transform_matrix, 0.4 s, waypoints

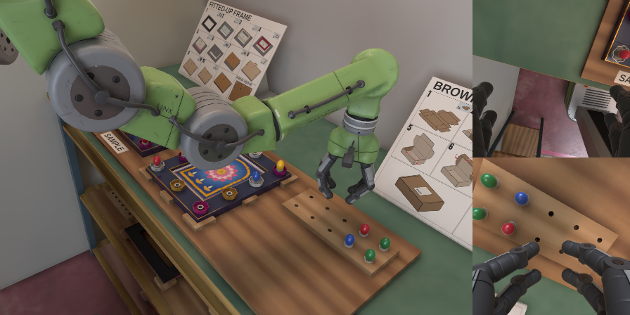R 566 -344 97, -1 0 -100, -43 90 1, 24, tips 18 -20 146, 18 20 147, -18 20 147, -18 -20 147. L 336 458 168, 0 0 -100, 17 -99 0, 126, tips 18 74 147, 18 -74 147, -18 -74 147, -18 74 147. Base. Camera -29 -627 584, 59 59 -56, 73 -68 5
right matrix: -0.905 -0.426 -0.007 0.566 -0.426 0.905 0.005 -0.344 0.004 0.007 -1.000 0.097; gripper: 0.024; thumb: 0.018 -0.020 0.146; index: 0.018 0.020 0.147; middle: -0.018 0.020 0.147; ring: -0.018 -0.020 0.147
left matrix: 0.986 0.169 0.001 0.336 0.169 -0.986 -0.002 0.458 0.001 0.002 -1.000 0.168; gripper: 0.126; thumb: 0.018 0.074 0.147; index: 0.018 -0.074 0.147; middle: -0.018 -0.074 0.147; ring: -0.018 0.074 0.147
base: 0.000 0.000 0.000

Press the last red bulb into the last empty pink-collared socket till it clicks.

right matrix: -0.905 -0.426 -0.002 0.583 -0.426 0.905 -0.002 -0.406 0.002 -0.001 -1.000 0.082
